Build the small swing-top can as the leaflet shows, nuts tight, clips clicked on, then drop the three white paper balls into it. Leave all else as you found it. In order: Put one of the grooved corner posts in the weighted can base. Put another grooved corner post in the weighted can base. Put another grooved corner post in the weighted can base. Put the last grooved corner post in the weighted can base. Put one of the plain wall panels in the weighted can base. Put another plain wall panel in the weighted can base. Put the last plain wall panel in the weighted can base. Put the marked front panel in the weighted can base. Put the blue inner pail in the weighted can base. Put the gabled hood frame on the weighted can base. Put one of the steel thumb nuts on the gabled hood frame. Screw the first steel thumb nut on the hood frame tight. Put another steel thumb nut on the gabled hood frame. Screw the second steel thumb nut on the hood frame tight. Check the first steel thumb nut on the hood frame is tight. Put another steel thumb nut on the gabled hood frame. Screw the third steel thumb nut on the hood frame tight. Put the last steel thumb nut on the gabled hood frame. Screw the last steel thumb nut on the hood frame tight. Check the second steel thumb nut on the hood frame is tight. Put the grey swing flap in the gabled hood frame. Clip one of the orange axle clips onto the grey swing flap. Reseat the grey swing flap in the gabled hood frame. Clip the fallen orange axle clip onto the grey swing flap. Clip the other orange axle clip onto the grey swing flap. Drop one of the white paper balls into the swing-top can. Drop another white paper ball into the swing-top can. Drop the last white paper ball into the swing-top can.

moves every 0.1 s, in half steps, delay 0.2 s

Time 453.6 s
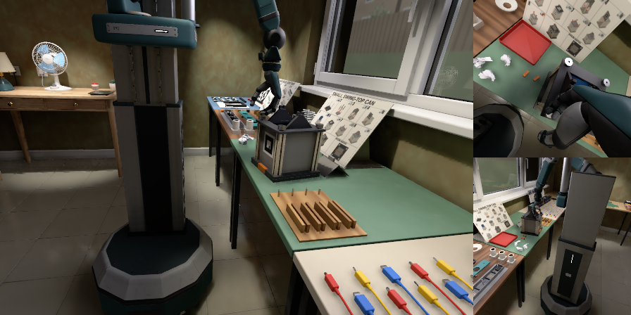C521 R524537485440580493579560510032t515523624i524570625m506570625e489401483

R505500496500382500500
R504500498500384500500
R504500498500384500500
R503500499500382500500
R504500500500382500500
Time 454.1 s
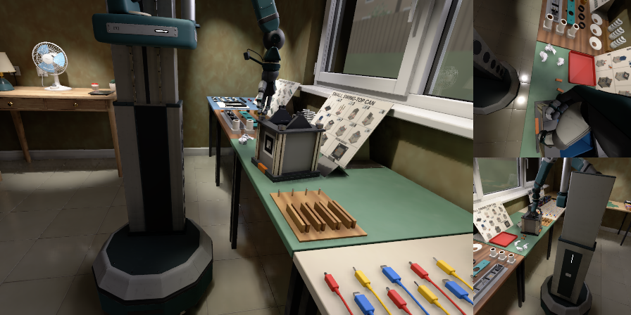C521 R526537482480580443527560575032t515523624i524570625m506570625e489401487

R506498501500384500500
R503500502500384500500
R502504504500382500500
R502508504500390500500
R501512503500432500500
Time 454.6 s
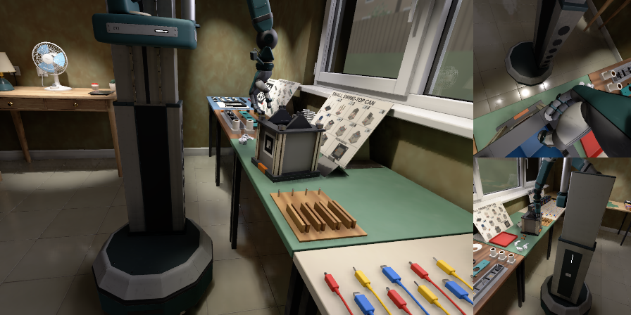C521 R530537483542580457445560558032t515523624i524570625m506570625e487398489

R500514500500486500500
R501510498500546500500
R502508497500594500500i500504501m501504501
R500508496500616500500m501505502
R499508495500620500500i500505501
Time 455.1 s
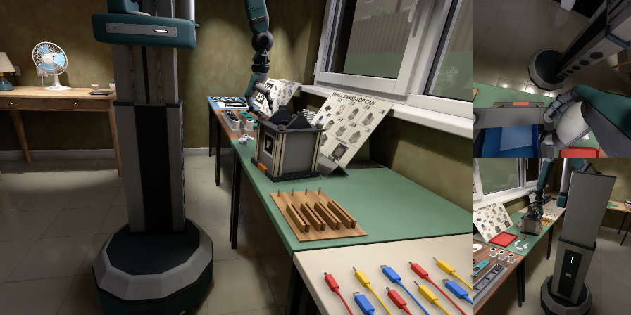C521 R530539485557580479425560527029t515523624i524567624m506567624e488399489

R497508494500620500500i500506501m501506502
R497508494500620500500i501507502m501506503
R494508494500620500500m501507503
R493510496500620500500i501507502
R491510495500620500500m500506502
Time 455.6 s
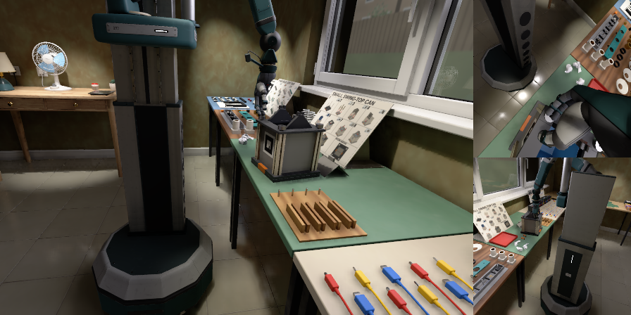C521 R528539483503580440496560580030t515523624i523568625m507568624e489402489

R490512497500620500500i501507501
R490512497501620503500m500506502
R489512498501620503500i502507501m499506502
R491512499501620503500
R491512499501620503500i502507501
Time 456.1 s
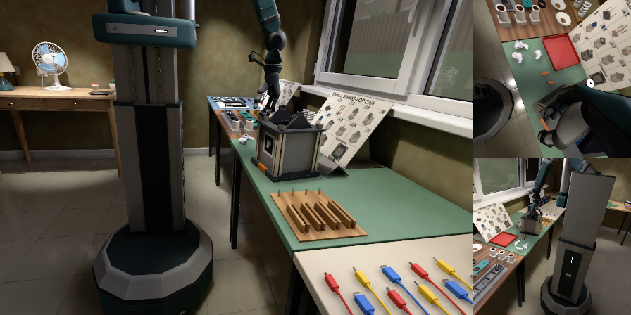C521 R525538485449580470570560540031t515523624i523569625m507570625e490402485

R492512502501620503500
R494512503501620503500m500506503
R494512503501620503500i501508501
R495512504502620504500
R496512502501620505500
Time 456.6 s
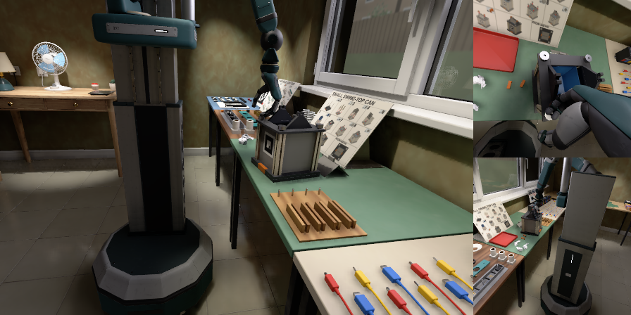C521 R525538488451581533567559456031t515523624i524569625m506570625e489401481

R498512503502620504500m499508503
R498512503501622503500i500509501
R500512504501620503500
R501512503501620503500
R501512503501620503500m500509503
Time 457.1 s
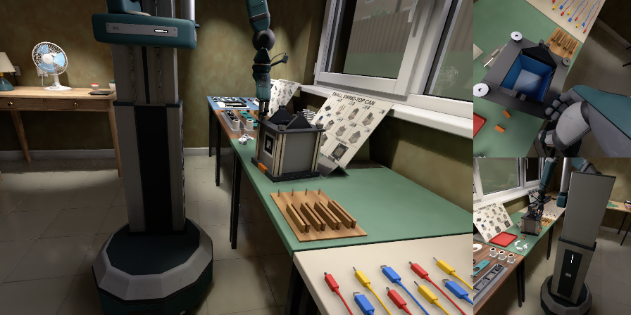C521 R528538489502580560500560420031t515523624i524569625m506569625e487398482

R502512501501620503500i501510501
R502510501500612500500
R503502502500570500500i502510501
R502492501501520498500t500499500i502510501m500510502
R499494497501468491500
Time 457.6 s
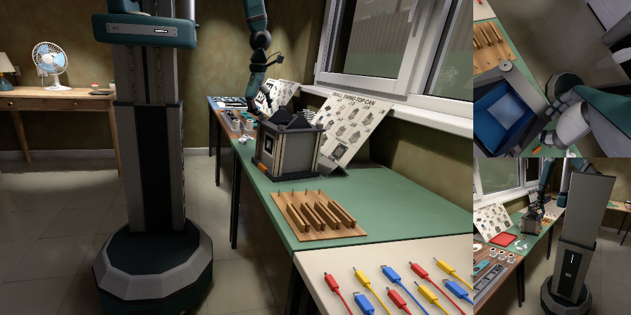C521 R530538487554580527428560465031t515523624i523569625m506569625e487398486

R496498491498430483500m500505500
R497502489493412480500i500502500m500502500
R499504490489408480500i501500500m500501500
R502506492484408479500i500499500m501500500
R504506493480408479500i499495499
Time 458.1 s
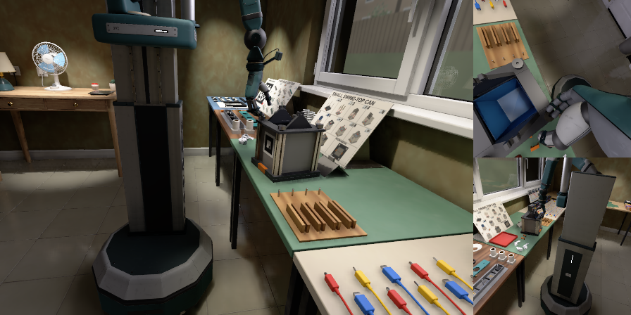C521 R530537486555576535440565454039t515523624i525577626m506576627e486395484

R504504493477408480500i499494499m501502500
R502504497473406480500m501503501
R503502499468406479500i500497500
R503500502465406480500
R501500505460406481500m500499500
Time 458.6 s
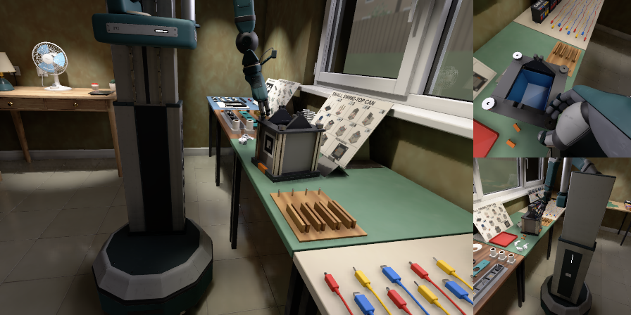C521 R529538485521578559520555419035t515523624i524572625m507572625e486396480

R499502509457406482500m499497499
R497502510454406483500
R497500510451408481500
R494502510447408481500m500499500
R493502512448414482500
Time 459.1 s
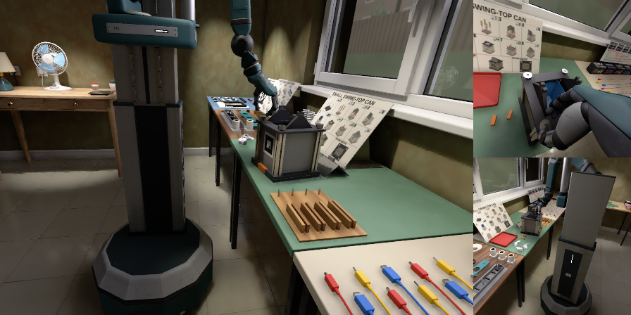C521 R528539485493595530588520456034t515523624i524571625m506572625e487397480

R495502509468448488500
R497502505489482496500
hold
hold
R495504504474464492500
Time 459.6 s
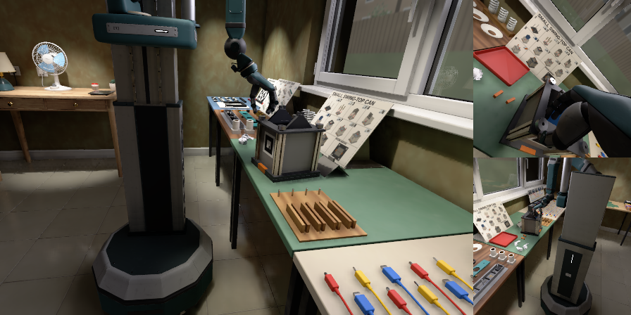C521 R527539486500600492600501509033t515523624i524571625m506571625e488399484

R492512507452432484500
R492518507463452488500
R498522503489484496500
R500522500498498499500
R500518500t500504500i500496500m500495500
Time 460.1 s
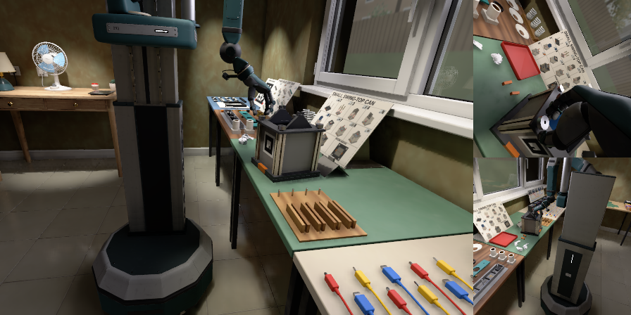C521 R527541486513595471592500540033t515523624i524571625m506571625e490402486

hold
Rt500504500i500496500m500495500
Rt500504500i500496500m500499500
Rt500504500i500495500
Rt500504500
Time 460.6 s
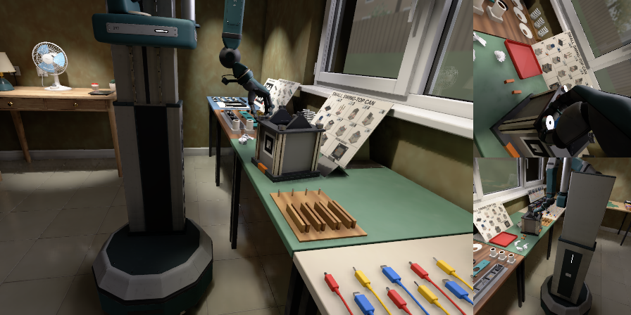C521 R527544486514595471591499541026t515526624i524568625m506567626e491405486

R497504498t500499500i500499500m500498499
Rt501509498i499496499m500493498
Rt502521492i499490496m499487495
Rt504532486i498484494m499482492
R498502496502504504500
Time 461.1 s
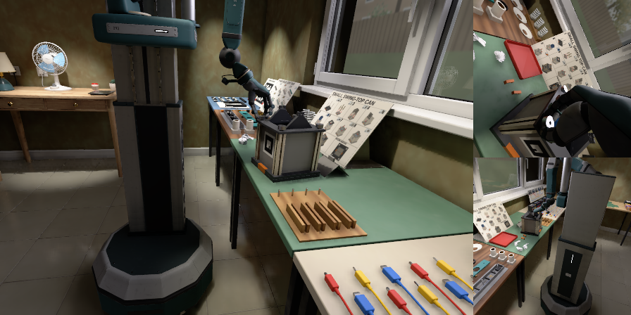C521 R527544486514595471591499541021t515530624i524565625m506567626e491405486

R500500496518524508500m500482492
R502500492535546511500t503527488
R502500489541558510500t503526489i498487496m499482493
R500500488541560505500t503525490i498489497m498484494
R498502487541560501500t505523491i498491497m498485494
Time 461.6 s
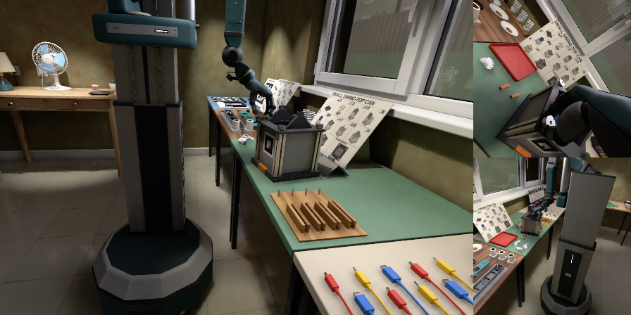C521 R527544486504599486598499519016t514533623i524562624m508566625e491404485

R496502486541560496500t507520493i498493498m499486495
R494502487542558492500t507517494m500487495
R493502489541554489500t507515495i498493498m500488496
R494502490526536492500t507514495
Rm500489496
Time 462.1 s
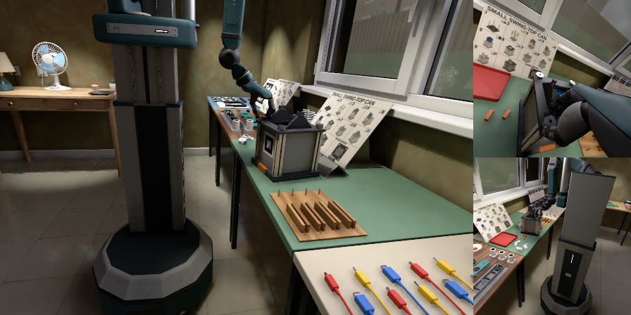C521 R527544486509597522594499466017t512533623i525563625m505567625e492406481

R494504494502504501500t509515496m500489496
Rt508517494i497489496m500489496
Rt506514496i498491497m500492497
Rt502505499i499497499m500497499
R496502500t499499500i500501500m499501500
Rt499497500i500503500m499503500
Rt500495500i500505500m499505500
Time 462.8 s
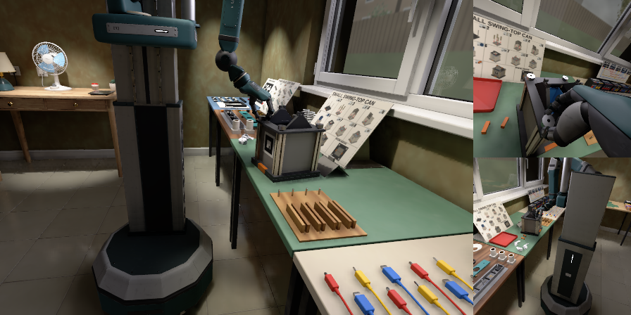C521 R527544485514595529590500456019t513532623i525565626m507565624e492408480

Rt501492501i500505500m500507501
Rt502494501i499504500m500507501
Ri499501500m501507502
R502502501496494500500t502498500m501507502
R505500503476470502500
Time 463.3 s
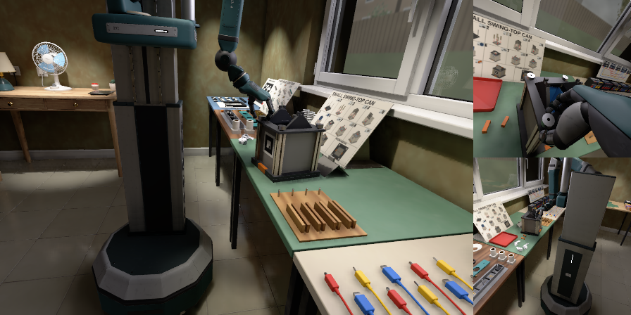C521 R527545485514595529590500456032t513524624i524572626m506570624e492408480

R506500506454442503500
R508500507443428502500m500504501
R507500508442426501500m500497500
R505500507442424501500m500496500
R504502509444428500500t500504500i500494500m500495500
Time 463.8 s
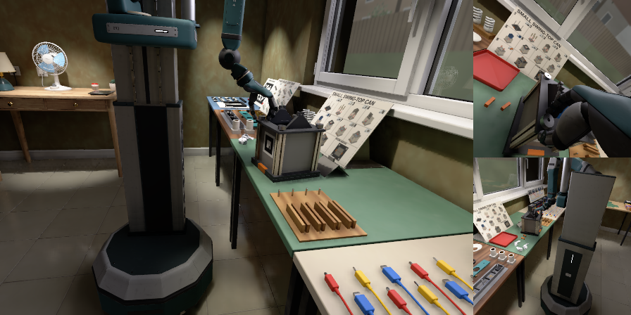C521 R528545485507600499600493499035t515523624i524571626m506574625e492406482

R504504509465456501500m501496500
Ri500494500m501497501
Rt500503500i500494499m501497501
Rt500503500i500495500
R497504501499500502500t500504500
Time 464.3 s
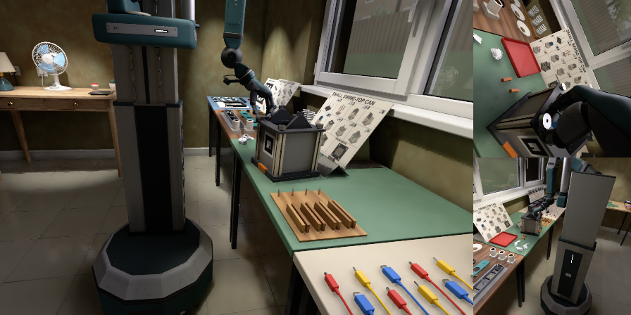C521 R529544485514595471592499540023t515526624i523566626m506563625e491405485

Rt500505499i500497499m500498499
Rt502519494i499491496m499492496
R497504501502504504500t503529489i498485494m499487494
R499502497518524508500t503525490i498486495m499490495
R500500496535548511500t504524491i499486496m500492497
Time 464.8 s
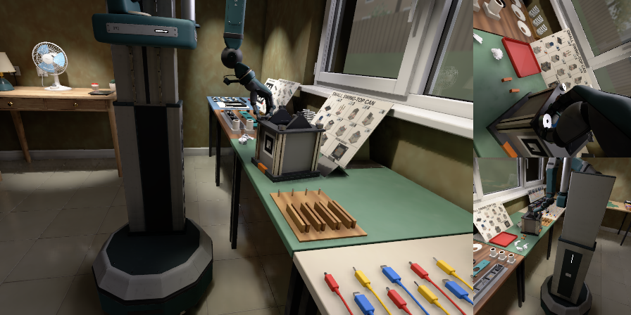C521 R529544485513595471592499540017t515530624i523564625m506559623e491405485

R501500494542558508500t505523492
R502500492541560505500t507520493m500495498
R500500493541560501500t509518495i497489497m500496499
R498500492541560496500t510514496i497492497m500498499
R497502494543560490500t512510498i498494498m500499500
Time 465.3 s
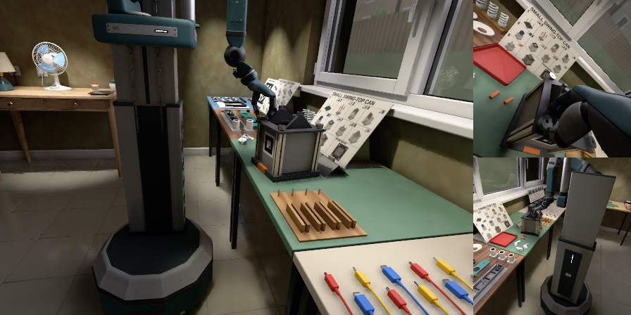C521 R529545484501600497600499502013t509532623i525562625m506556623e491404482

R498502496540556486500t513506499i499495498m500501500
R499500497527536490500t512504500i499496499m500501501
Rt507502500i500497500
Rt507503500i500497499
hold
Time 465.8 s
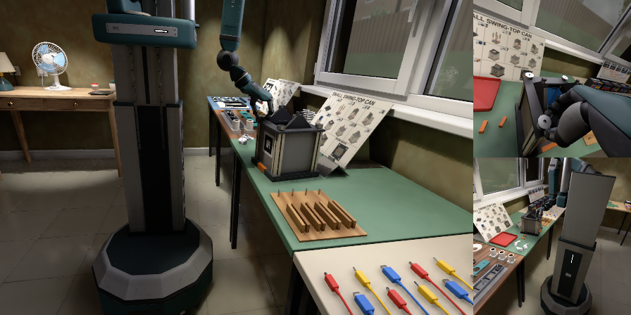C521 R528545484514595528590500456011t508533622i523562625m506557624e492407479

Rt508505500i499495499m500499500
Rt508501501i499498500m500502501
Rt508495501i500504500m500509501
Rt508491501i500509500m500513501
Rt508490501i500509500m500513501
Rt507493501m500511501
Rt504496501i500502500m500508501
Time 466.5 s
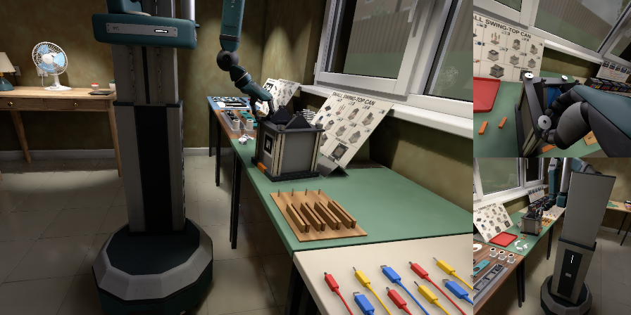C521 R528545484514595528590500456025t512526624i524567625m506565624e492407479

Rt501499500m500507501
R500502500497496501500t499501500
R501502505477470500500m500503502
R505500512455442502500i500502500
R505500515443428502500
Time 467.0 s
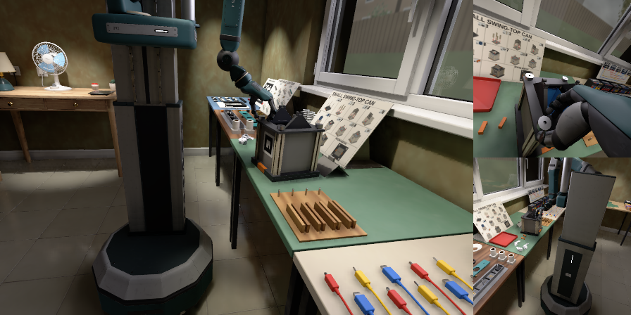C521 R528545484513596526591499459035t516522624i524570625m506573625e492407479

R503500515441424503500m500497500
R501502514441422503500i501504501m500496499
R500504516444428500500t500505500i501499501m501493499
R497506517465454501500i501498501m502495500
Ri500495500m501497501
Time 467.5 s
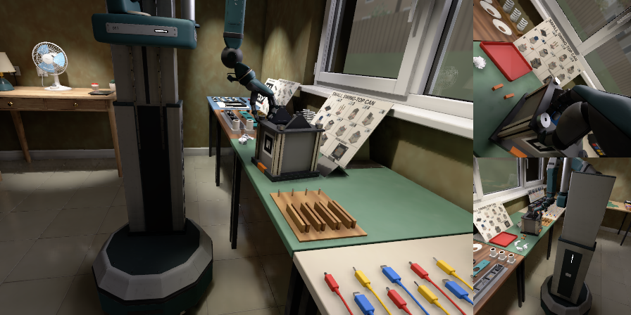C521 R529544484510597479596496528032t515522624i523569625m505568625e491405483

Rt500504500i500495500m501498501
R499504502t500504500i500495500
Rt500508498i500496499m500499499
R499504502t502520494i499491497m499493497
Rt503524492i499491497m499492496
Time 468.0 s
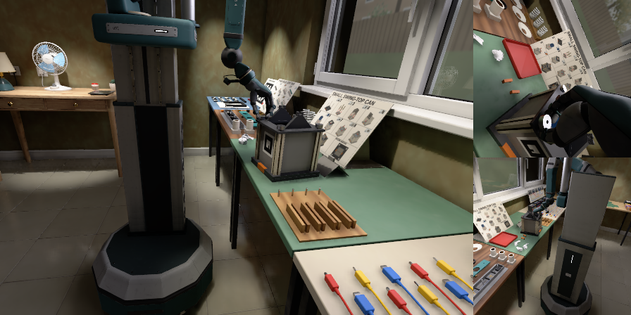C521 R529544486514595471591499541021t515527625i524565626m507562625e491405486

R501502498503504502500t503523492i499491497
R504502498519524507500t504524491i499491497m500494497
R506500494535548511500t504523492
R505500491542558511500t505522492
R504500493541560505500t507521493
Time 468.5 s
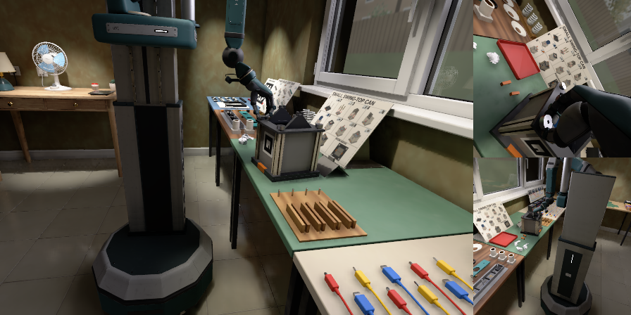C521 R529545486507597478595499530016t512530624i524562624m506559623e491405485

R502498492542560499500
R502500492542560495500t511518495i498493498m500496499
R500500493543560490500t513516495
R500500493540556486500t514515496m500498500
R502502497527536490500t514512497i498494498m500499500
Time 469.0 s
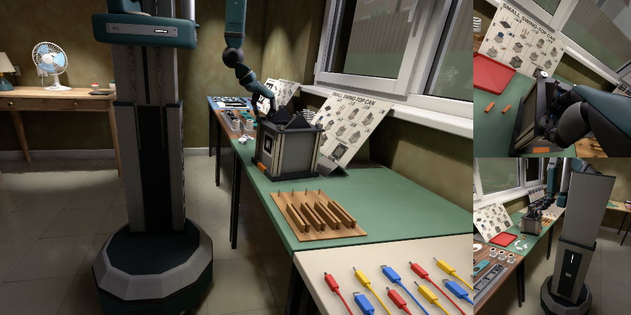C521 R528545485504599515597500476012t507532623i524562624m506557622e491405481

Rt508513497i499494499m500498500
Rm500498500
Rt508511498
hold
Rt508505499i499497499m500503501
R504500500t508496501i500504500m500510502
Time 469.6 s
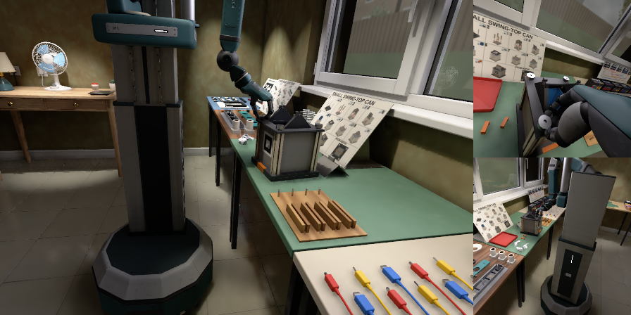C521 R528545485514595528590500457009t507534622i524562625m506555623e492408480

Rt508490501i500509500m500515502
Rt508489502i500509501m500513502
Rt509491502m500511502
Rt506495501i500502500m500509502
Rt502499500i501502500
Rt499501500i501503500m501507501
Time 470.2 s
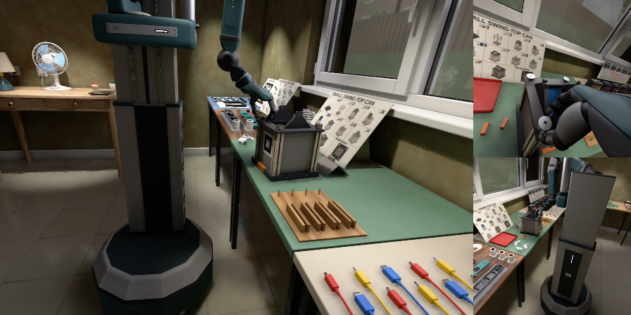C521 R529544485514595528590500456031t515523624i523569625m506568624e492408480

Rt498502500
hold
Rm500503501
Rm500502502
R502500501m499501502
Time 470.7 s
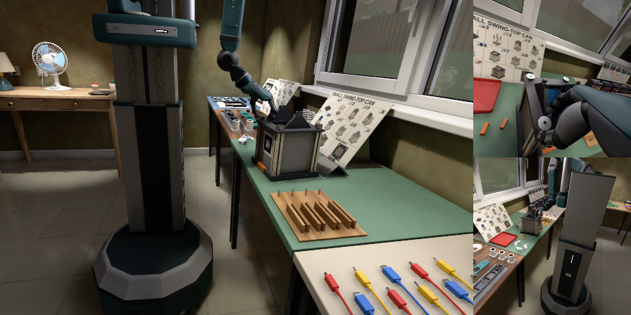C521 R529544485514595528590500456034t516522625i524570625m507574625e492408480

R502488501i500503501
R500472500m499500501
R500448500i499500500m500498499
R502430501500500500500m500497499
R511426504495492501500i500498500
R525436510487482502500i500499500
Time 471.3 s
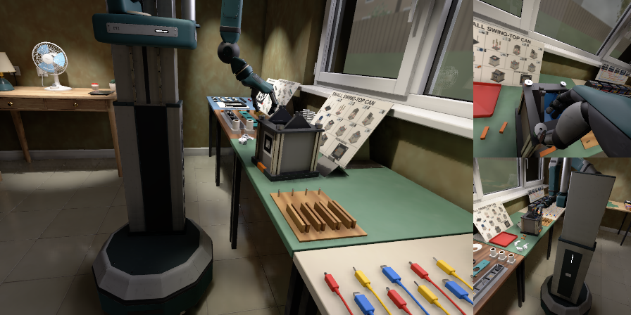C521 R529536485514595528590500456035t516522625i524572626m506573626e489401480

R533460515483476502500m500499500
R540484519481472501500
R543496518479470500500
R541498517479470500500
R541498517479470500500
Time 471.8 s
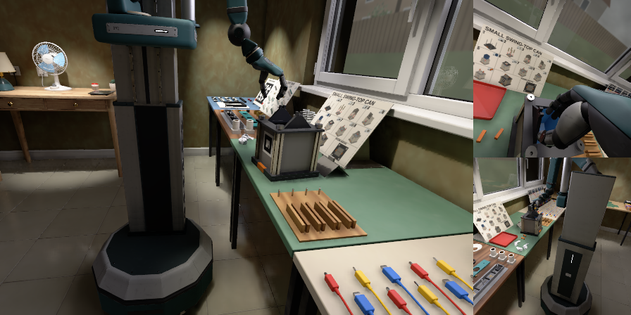C521 R536525487509598519596496472034t516523625i523571626m506571626e481390483

R541500517479470500500
R541500517478470499500
R541500517478470499500
R540500519479470500500
R540500519479470500500
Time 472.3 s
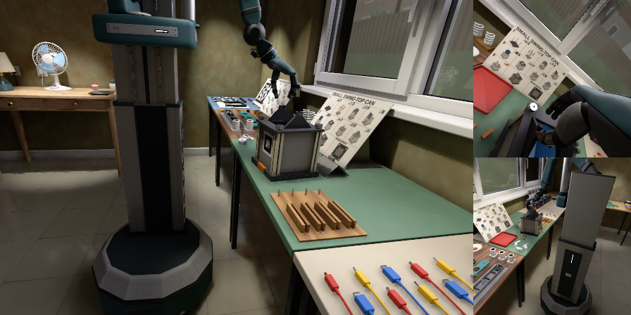C521 R548525491507600498600493505033t516523625i523571626m506571626e483392486

R541500517479470497500
R541504517479470497500
R538516518479472500500
R538526518480472498500
R529540514483478497500
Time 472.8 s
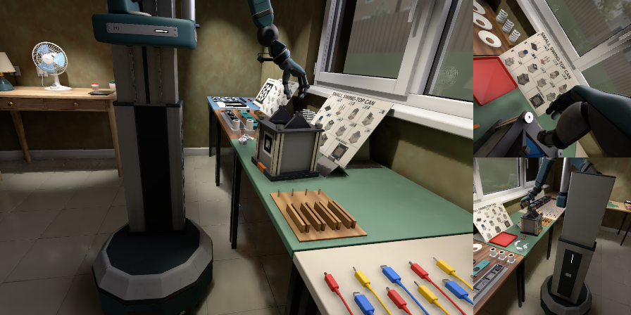C521 R558525495510598482595496531033t516523625i523571626m506571626e486396489

R520550509489486498500
R509546505
R502534501498498499500
R499518502
hold
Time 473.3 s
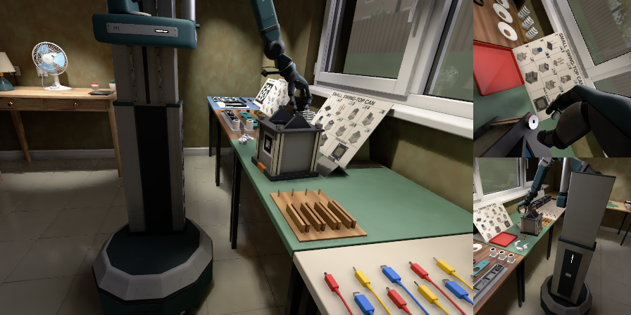C521 R566537497515595472588501547033t516523625i523571626m506571626e492407491

hold
hold
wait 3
R496514507500498500500
R493528512
R497528510501498498500
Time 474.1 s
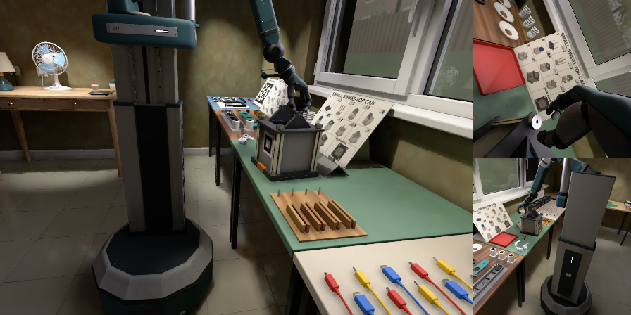C521 R566538498515595472588500548033t516523625i523571626m506571626e493409492

R498520503
R499512502
R499508502t500506500i500494500m500494500
R499506502
R500502500t500501500i500494500m500494500
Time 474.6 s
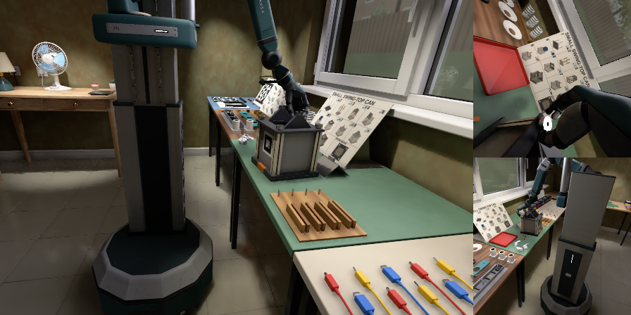C521 R565544499516595472587500549033t516523625i523571626m506571626e495414493

Rt500503499i500498499m500499499
R500500500500500500500t501512497i500496498m500496498
R500500500t502524493i499491497m500491496
Rt504536486i498485495m499485493
Rt505538483i498482494m499486493
